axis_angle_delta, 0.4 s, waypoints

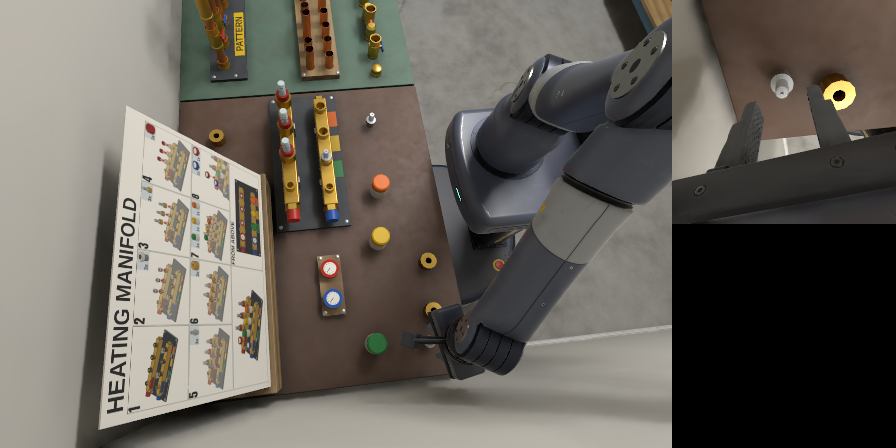R 292 388 78, 0 -1 -100, 16 -99 1, 42. Base. Camera 507 369 801, -6 -31 -95, -99 12 3

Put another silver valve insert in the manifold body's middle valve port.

position: -0.2 0.2 -4.2; rotation: 0.20 0.19 0.96 0.5
base: 0.0 0.0 0.0
